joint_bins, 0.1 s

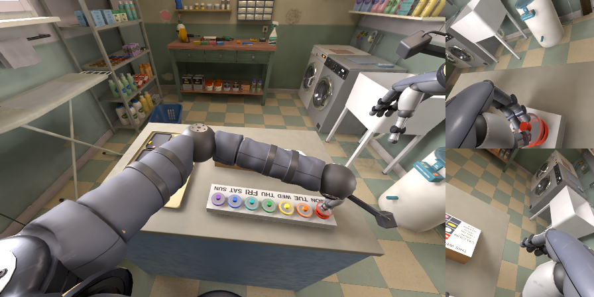R joints 93 45 -57 101 -112 101 -133, 568 -222 339, 0 0 -100, 100 0 0, 96, tips 15 -12 123, 21 106 124, 4 106 125, -13 107 122, -28 104 102. L joints 83 -3 -94 89 50 -69 65, 484 -192 80, 0 0 -100, -83 56 0, 7, tips 14 -34 124, 24 -57 126, 6 -56 125, -10 -43 56, -22 -42 51. Torso joints 658. Base. Head 20 42. Camera 129 28 556, 70 25 -67, 34 -94 0

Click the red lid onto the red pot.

128 128 128 128 128 128 128 255 128 128 128 128 128 128 128 128 128 128 128 128 128 128 128 123 128 130 127 124 127 126 0 128 128 128 128 128 128 128 128 128 128 128 128 128 128 128 128 128 128 128 128 128
